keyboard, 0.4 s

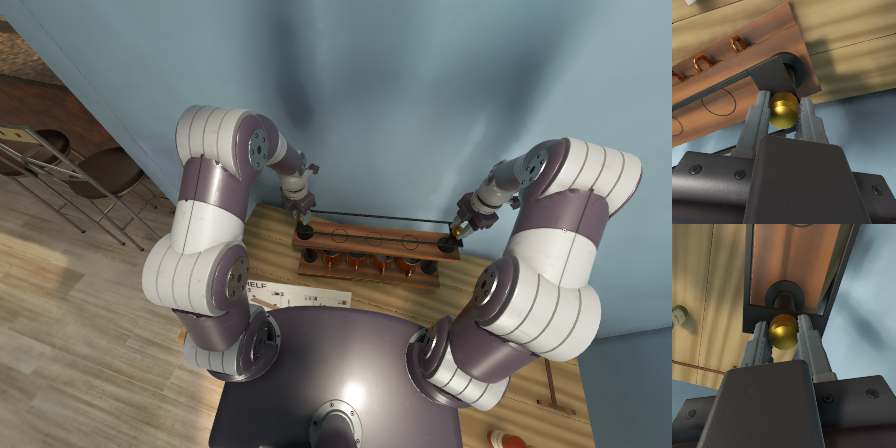R 371 632 386, -7 100 -2, -24 0 97, 29. L -107 635 438, 1 100 0, -75 1 67, 29. Base. Camera 959, 0 84 54, 100 0 0

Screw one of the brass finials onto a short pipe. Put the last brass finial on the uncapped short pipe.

R> f1 z14 L> x13
